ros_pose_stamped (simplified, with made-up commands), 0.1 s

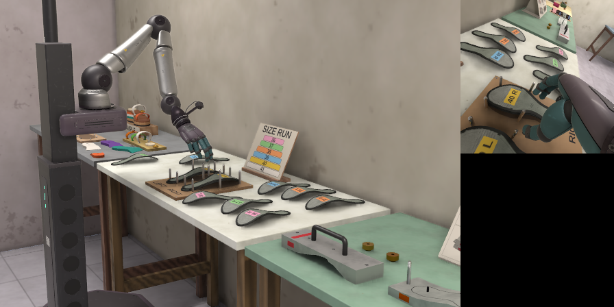R 371 -264 117, 29 -9 -95, -4 -100 8, 59, tips 15 10 125, 24 83 126, 6 84 126, -10 40 66, -21 39 60. Base. Camera -700 -2239 601, 50 84 -21, 86 -51 0
pose: {position: {x: 0.3706, y: -0.2637, z: 0.1168}, orientation: {x: 0.988, y: -0.012, z: 0.146, w: 0.045}}
gripper: {position: 0.0589}
thumb: {thumb_x: 0.0155, thumb_y: 0.0097, thumb_z: 0.1246}
index: {index_x: 0.0242, index_y: 0.0834, index_z: 0.1259}
middle: {middle_x: 0.0061, middle_y: 0.0838, middle_z: 0.1256}
ring: {ring_x: -0.0103, ring_y: 0.0404, ring_z: 0.0656}
little: {little_x: -0.0213, little_y: 0.0387, little_z: 0.0596}
base: {forward: 0.0000, left: 0.0000, turn_left: 0.000}

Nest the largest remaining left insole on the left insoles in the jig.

pose: {position: {x: 0.4125, y: -0.1967, z: 0.1288}, orientation: {x: 0.983, y: -0.023, z: 0.169, w: 0.066}}
thumb: {thumb_x: 0.0156, thumb_y: 0.0095, thumb_z: 0.1246}
index: {index_x: 0.0242, index_y: 0.0833, index_z: 0.1259}
middle: {middle_x: 0.0061, middle_y: 0.0841, middle_z: 0.1257}
ring: {ring_x: -0.0103, ring_y: 0.0404, ring_z: 0.0657}
little: {little_x: -0.0209, little_y: 0.0388, little_z: 0.0597}
